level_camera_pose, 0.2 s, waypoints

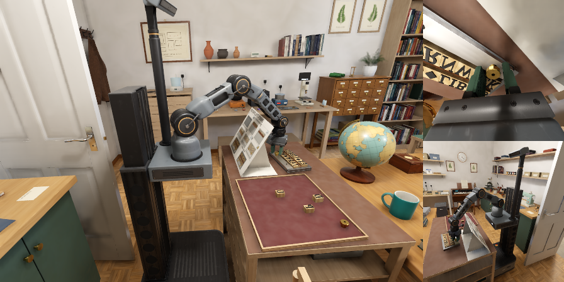R 370 526 1092, 1 100 0, -83 1 56, 34. Base. Camera 574, -1 38 93, 100 3 0
R592632523501600500417501556034 B500500500

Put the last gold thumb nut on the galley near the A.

R593632523501600500417501556041
